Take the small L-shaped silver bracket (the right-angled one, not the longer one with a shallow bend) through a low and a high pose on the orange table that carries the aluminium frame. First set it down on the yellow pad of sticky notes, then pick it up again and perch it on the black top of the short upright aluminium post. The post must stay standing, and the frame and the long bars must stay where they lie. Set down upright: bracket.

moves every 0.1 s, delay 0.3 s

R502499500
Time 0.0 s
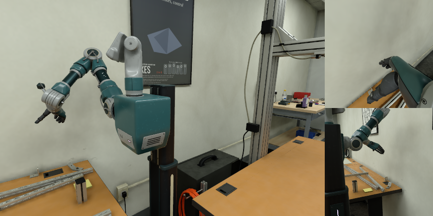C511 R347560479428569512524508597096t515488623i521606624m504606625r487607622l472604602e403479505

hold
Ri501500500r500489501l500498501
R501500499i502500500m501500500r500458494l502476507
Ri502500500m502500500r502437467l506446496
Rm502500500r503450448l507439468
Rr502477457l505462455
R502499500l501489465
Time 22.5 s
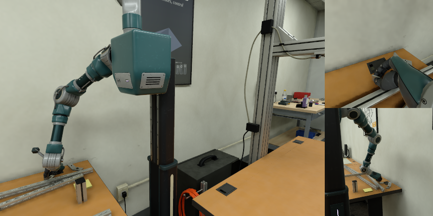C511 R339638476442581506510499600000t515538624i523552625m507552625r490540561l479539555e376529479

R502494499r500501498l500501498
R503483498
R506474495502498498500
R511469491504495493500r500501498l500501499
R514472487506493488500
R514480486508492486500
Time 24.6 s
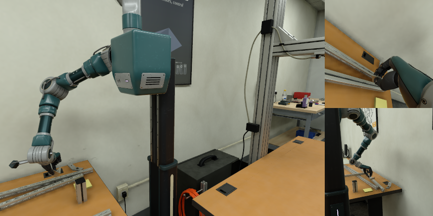C511 R361622456508594533452475584000t515538624i524552625m506552625r490543556l478542551e368519465

R514506486508492485500
R515507486508492485500
R515507486508491485500
R515508486508491485500
R516510485508491485500
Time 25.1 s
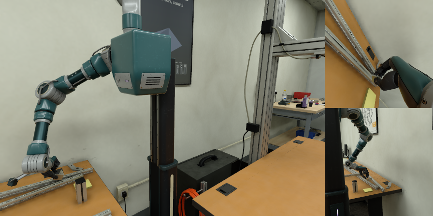C511 R368624450525584548434479572000t515538624i524552625m506552625r490543556l478542551e371523456

R516512485508491486500
R517514484508492487500
R517516485506493488500
R516518486505494490500
R513517489503496494500
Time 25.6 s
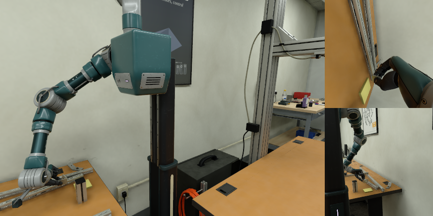C511 R376629443537567564419489558000t515538624i524552625m506552625r490543556l478542551e378530443

R511515492501498497500
R506510496
R503505498
hold
hold
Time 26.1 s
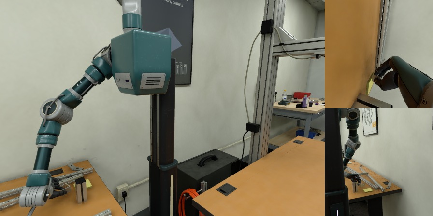C511 R383637437540556572413498550000t515538624i524552625m506552625r490543556l478542551e390540433

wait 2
R501500501
R501502500501500501500
R502504500
R502504500
R501504500501500501500
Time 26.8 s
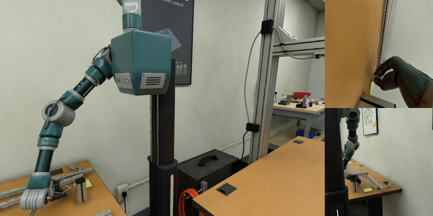C511 R383639436540556572413498550000t515538624i524552625m506552625r490543556l478542551e393542432

R501504500
R502505500
R502505499
R501504499
R501504500
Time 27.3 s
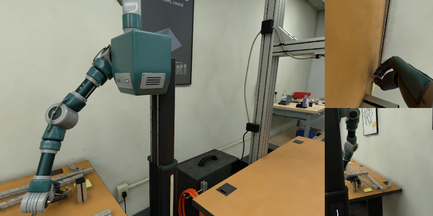C511 R383641436540555573413496550000t515538624i524552625m506552625r490543556l478542551e397545430

R502504500
R501499500
hold
hold
R502499500
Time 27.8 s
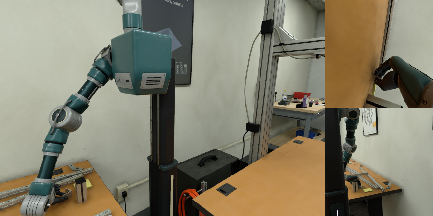C511 R383643436540555573413496550000t514538624i523552625m506552625r490543556l478542551e400546429

hold
hold
Rt502509497i499495498m500496498
Rt501503499i500498499m500499499
Rt500499500i500501500m500501500
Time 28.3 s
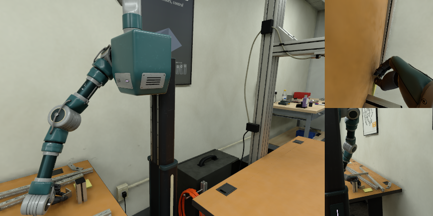C511 R383643436540555573413496550000t514538624i524552625m506552625r490543556l478542551e399546429

Rt500499500i500501500
Rt500498500i500502500m500502500
Rt500498500i500503500m500502500
Rt500494500i500507500m500507500r500499501l500499501
Rt500489500i500512500m500512500r500499502
Rt501489500i500513500m500513500r500498506l501498505
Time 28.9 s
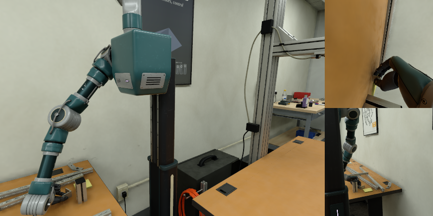C511 R383643436540555573413496550003t514536624i524554625m506554626r490543556l478542551e399546429

R501498498t501493500r500499504l501499503
R498494494500502501500l501499506
R495488491500506501500r500498503
R491482491499511502500r500498503l500499504
R489480494499514503500r500499503l500500502
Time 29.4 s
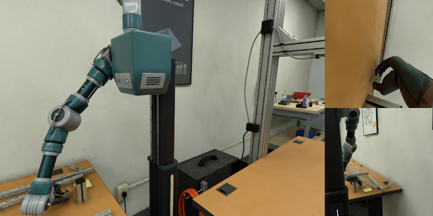C511 R383643436540555573413496550029t515524624i524568625m506569625r490541561l478540555e399546429

R492485499499517504500
R496493503499518504500r500501501
R498497506499518504500r500501501
R499497508499518503500r500501501
R499497510499518503500
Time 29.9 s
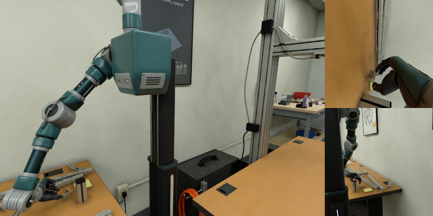C511 R379636432551558563425494566031t515523624i524570625m506570626r490539564l478539559e394541429

R499498510499518504500r500500501
R498498511499518504500
R499498512498518504500
R499498512498518504500
R499498512499518504500
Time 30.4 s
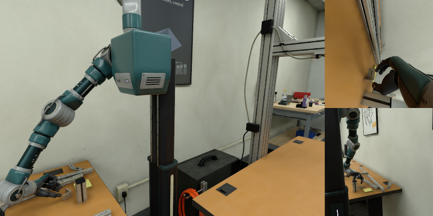C511 R378635435565563543451491587031t515523624i524570625m506570626r490540566l478539560e391541434

R500498512499518504500
R500498512499518504500
R499498512498518504500
R500498512498518503500
R500498512499519503500
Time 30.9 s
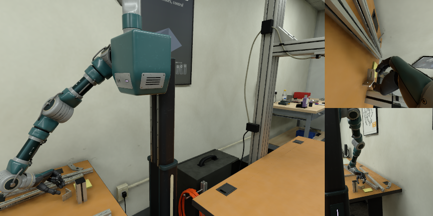C511 R377634440570569519483491598031t515523624i524570625m506570626r490540566l478539560e384539444

R500498512499519504500
R500498512499518504500
R501498512498518504500
R501498511498518504500
R501498511499517504500
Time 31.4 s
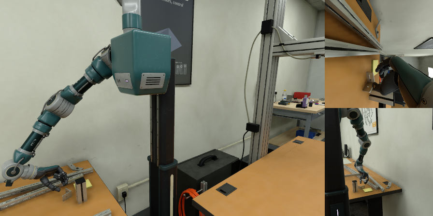C511 R376634446566575491520494598031t515523624i524570625m506570626r490540566l478539560e379535461

R500498510499515503500
R501499508499513502500
R501499506499510502500
R501499504499507502500
hold
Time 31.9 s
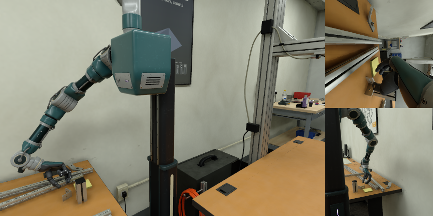C511 R375634450556578473546498589031t515523624i524570625m506570626r490540566l478539560e377532473

R502499500500501500500
hold
hold
hold
R507506497
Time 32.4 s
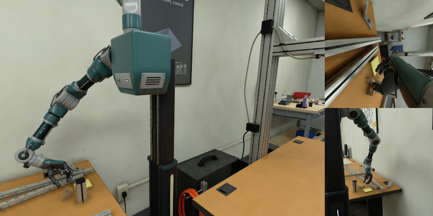C511 R375633452551579466556500583031t515523624i524570625m506570626r490540566l478539560e377531478

R512512493
R516516491
R515516490
R513514492
R509510494499501501500
R505504497
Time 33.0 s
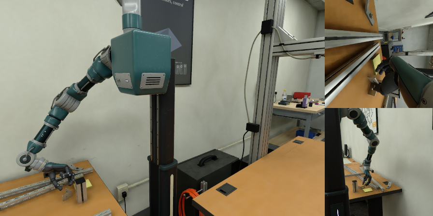C511 R379638450552579466556499583031t515523624i524570625m506570626r490540566l478539560e379534475

hold
hold
hold
hold
Rt500504500i500495500m500494500
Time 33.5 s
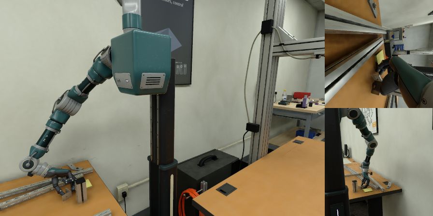C511 R382642447551579465557500582031t515523624i524570625m506570626r490540566l478539560e381538473

hold
Rt500504500i500495500m500494500
R502500500t500504500i500495500m500494500
Ri500495500m500494500
Rt500503500i500495500m500494500
R501499500t500504500i500495500m500494500
Rt500504500i500495500m500494500
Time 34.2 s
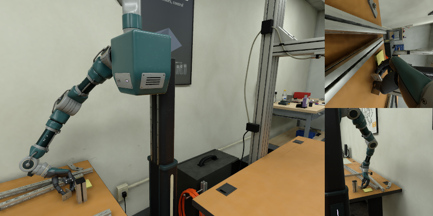C511 R382642447551579465557501582020t515528624i524564625m506562626r490540566l478539560e381538473

Rt500504500i500494500m500494499
Rt500504500i500494500
Rt500504500i500495499
Rt500501500i499498500m500499500
Rt500504499i499498499m499497499r500500499
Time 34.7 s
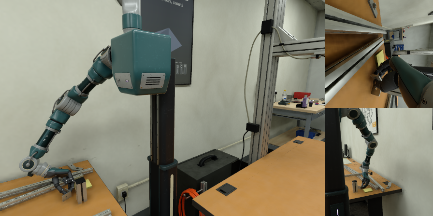C511 R382643447551579465557501583005t515534624i524555626m507552625r490540566l478539560e382538473

Rt501509497i498496498m499495497r500500497l501500497
Rt501512495i499494497m499494496
Rt501512496i499495498m500494497r500500497
Ri499494498r500500497l501500498
Rm500494498l501500498
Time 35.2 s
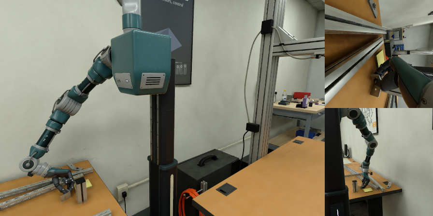C511 R382642447551579465557501583001t515536624i523552625m506551625r490540565l479539559e381538473

Rr500500497l500500498
Rr500500497l500500498
hold
R502493501t500512496m499494497r500501498l500501498
R502483502
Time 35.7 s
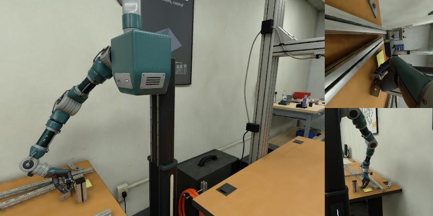C511 R382643447551579465557501582000t516536624i524551625m507550625r490540561l479540555e381538473

R502474504502498504500
R505470507504496510500r500501499l500501499
R509472509506495515500e491471535
R510478509506494517500
R509484507506494517500r499501499l500501499
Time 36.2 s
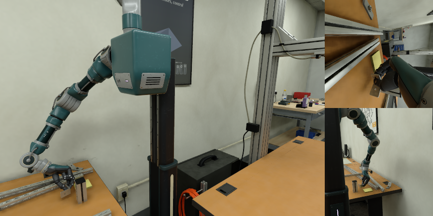C511 R382637448549580466556501583000t515536624i524551625m507550625r490540558l478540552e379532479

R508488507506494517500
R508491507507494517500
R508493508507494517500i499495498r500501499
R509494508507494517500
R509495508506494518500
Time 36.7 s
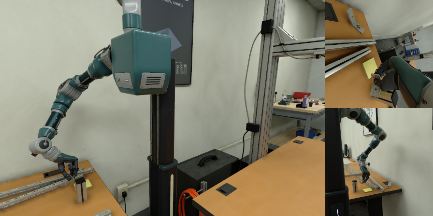C511 R386626453523595481544507589000t515536624i524551625m507550625r490542556l478542551e375520493

R509496507506493518500
R509497507507493518500
R509497507507494518500
R509498507507494518500
R509500508507494517500
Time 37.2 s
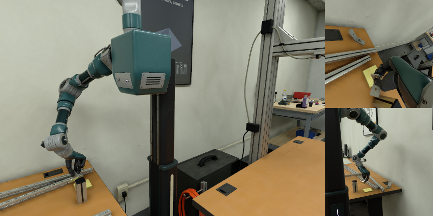C511 R388624458496600493533508594000t515536624i524551625m507550625r490543556l478542551e375520493

R509501507506494517500
R509502508506494518500
R509503508506494518500
R509504508507494518500
R509505508507494518500e509520477
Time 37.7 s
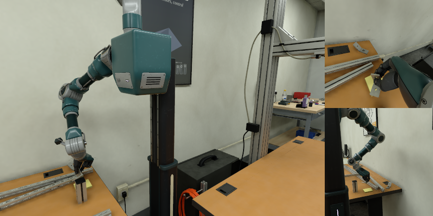C511 R391624462466594503520504598000t515536624i524551625m507550625r490543556l478542551e377527487

R508506508506494518500e510520474
R507508508506494517500e514521478
R508511508506495515500e518522482
R507513507504496513500e517519481
R506514505503497509500e514515483
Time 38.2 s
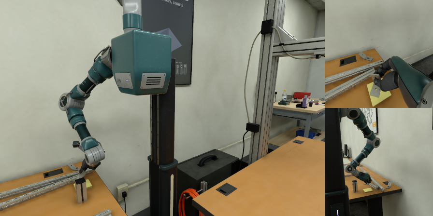C511 R394625467437577507509497600000t515536624i524551625m507550625r490543556l478542551e383538477

R504515503i498496499m499493496r500501500e511511489
R502512502501500501500
hold
hold
hold
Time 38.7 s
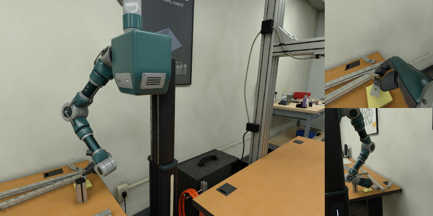C511 R396632470423563508503491600000t515536624i524551625m507550625r490543556l478542551e391547468

hold
hold
R501501500500500501500
R501503500501500502500
R501505499502500502500
R500505499503500502500
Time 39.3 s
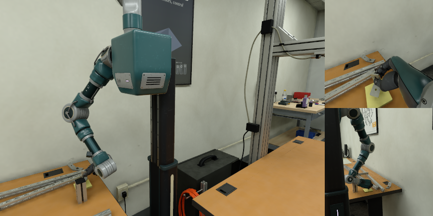C511 R395634470422563508503491600000t515536624i523551626m507550625r490543556l478542551e392548468

R500506499
R500506500501500501500
R501505500
R501505500
R501505500
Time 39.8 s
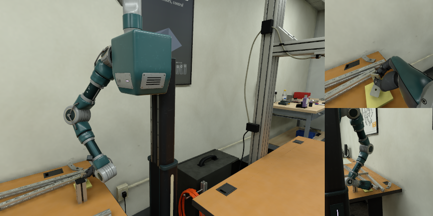C511 R395636470421560510503488599000t515536624i523551626m507550625r490543556l478542551e394550466

R501506500
R501499500
hold
R500498500
Rt498511497i499495498m499494497
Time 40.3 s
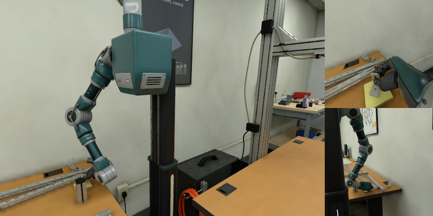C511 R395639470420560511503487599000t517537624i523552626m507550625r490543556l478542551e396552465

hold
hold
Rt499509497i499496498m500495497
R502500500t500503499i500499499m500498499
Rt500499500i500501500m500501500
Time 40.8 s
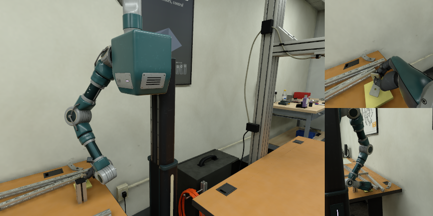C511 R395638470421560510503487599000t516536624i523552626m506550625r490543556l478542551e396551465

Rt500499500i500501500
Rt500498500i500502500m500502500
Rt500498500i500502500m500502500
Rt500494500i500507500m500507500r500499501l500499501
Rt499489500i500513500m500514500r500499502l501498504
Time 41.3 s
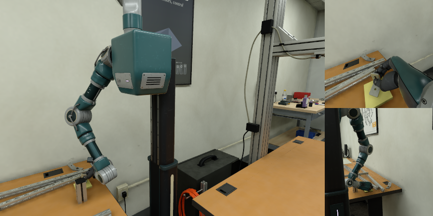C511 R395638470421560510503487599003t516534624i524553625m506552625r490543556l478542551e396551465

Rt499489500i500514500m500516500r500498506l500499503
R502498500t499493500i500510500r500499504l501498505
R505494499498501498500t500499500r500499507l500500503
R508490499496502496500r500499505l500500503
R511485498494503494500r500499503l500500502
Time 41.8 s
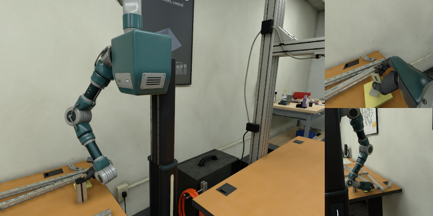C511 R395638470421560510503487599029t515523624i524567625m506567625r490541560l478541554e396551465

R513482498492504493500r500500502
R511484498493504494500r500500501
R509488499495503496500l501500501
hold
hold
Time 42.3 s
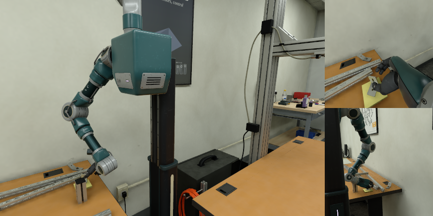C511 R400632469427568508508497600031t515523624i524570625m506570625r490540566l478540558e390547469

R501500500500500500500l500499501
hold
hold
hold
hold
hold
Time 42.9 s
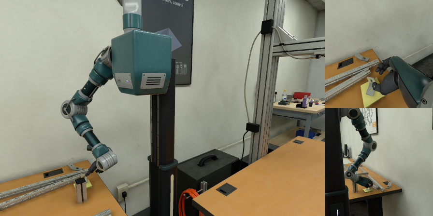C511 R402630469429570507509500600031t515524624i524570625m506570625r490540566l479539560e388544472

R501501500
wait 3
R496505500500501500500
R491510500
R487513500500502500500
R487514500500503500500
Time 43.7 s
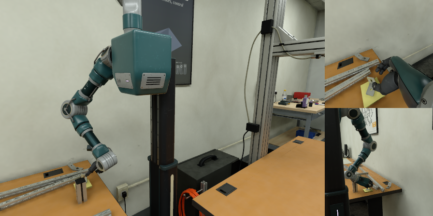C511 R401630469429571507510500600031t515524624i524570625m506570625r490540566l479539560e388544472

R489511500
R493507500500501500500
R497504500
hold
hold
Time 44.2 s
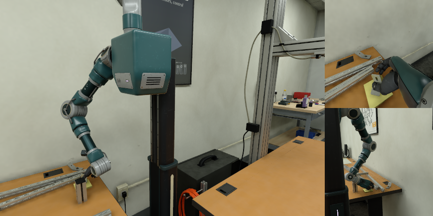C511 R394637469430570510513500599031t515524624i524570625m506570625r490540566l479539560e388545471

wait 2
Rt500505500i500495500m500495500
hold
Rt500505500i500495500m500495500
Rt500505500i500495500m500495500
Ri500495500m500495500
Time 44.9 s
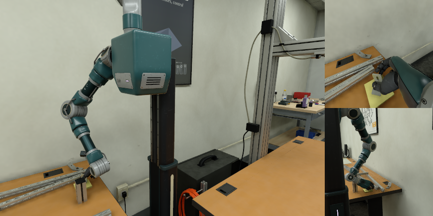C511 R394637469430571510513500599027t515526624i524567626m506568625r490540566l479539560e388545471

Rt500504500i500495500m500495500
Rt500504500i500494500m500495500
Rt500505500i500494500m500495500
Rt499505500i500494500m500495500
Rt499505500i500494500m500495500
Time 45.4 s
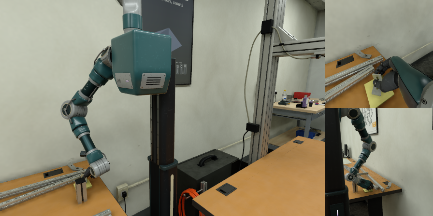C511 R394637469430571510513500599011t516533624i524559626m506559625r490540566l479539560e388545471

Rt500505500m500495500
Rt500503499i499498499m500499499
Rt501508497i499496498m499497498r500500498l500501499
Rt501512495i498494497m499495497r500500497l501500497
Rt502513495m499494497l501501497
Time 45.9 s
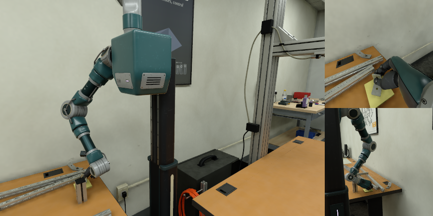C511 R394637469430570510513500599001t515537625i524553626m507554626r490540566l479539560e388545471

Ri498493498m500493497r500500497
Rr500500497l501500498
Ri499492497m500494497l500500498
Rt501513496i499493497r500500497l500500498
R501494500500501500500
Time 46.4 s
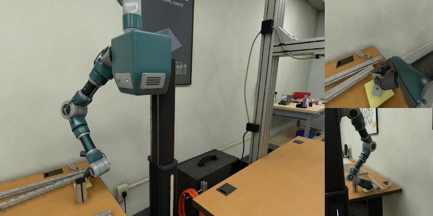C511 R394637469430571510513500599000t515539624i523553626m506553625r490540562l479540557e388545471

R501484500501501499500r500501497l500501498
R501472500502502499500
R501462499502504500500
R500457499502507500500r499501498l500501498
R500458498501509500500
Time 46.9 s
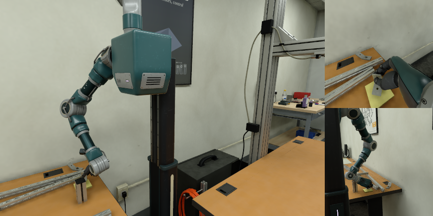C511 R394633470431571511514499599000t515538624i524552626m507553625r490541559l479540553e387543472

R500464499500509501500e486481509
R500472499500508501500t502513495r500502499e487483501
R501482499501506501500e490487497
R501491500
hold
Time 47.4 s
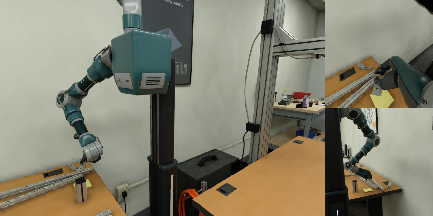C511 R394613469433571521527497596000t515538624i524552626m507553625r490542556l478542551e379534477

hold
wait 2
R502500499
R503500496500501500500
R505502490500503499500e497500488
R508503480499506498500e495499474
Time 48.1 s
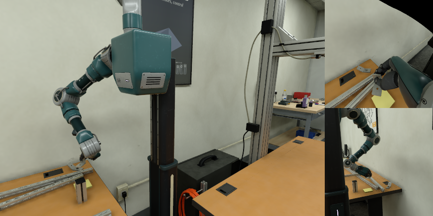C511 R394610470434571524531497595000t515538624i524552626m507553625r490543556l478542551e377531476

R510502470500509498500e494498462
R514500463500511499500e496496454
R516497459501513499500e497493449
R517494459501514500500e499489448
R516492462501513501500e501487452
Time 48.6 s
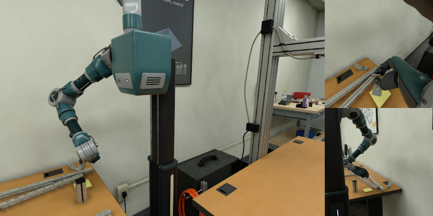C511 R397611462437572529538496592000t515538624i524552626m507553625r490543556l478542551e375531466

R514491468501511502500e502487461
R511492477500508501500e502490473
R507495488500504501500e501494486
Re500498495
hold
